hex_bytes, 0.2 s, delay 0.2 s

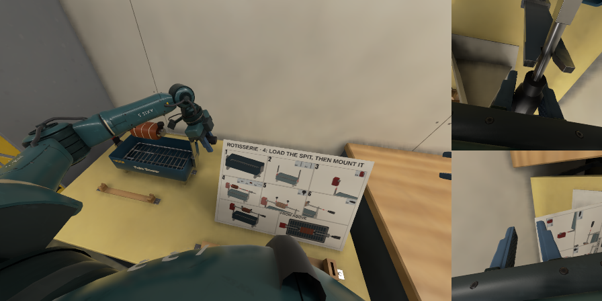R 428 233 200, 9 65 76, -8 76 -64, 30. L -55 410 452, 35 94 1, 22 -9 97, 29. Base. Head 18 44. Camera 594, 0 69 72, 100 0 0

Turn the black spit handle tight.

800800800800800800BB07FB7FF7F2800800800BD6800800800800800
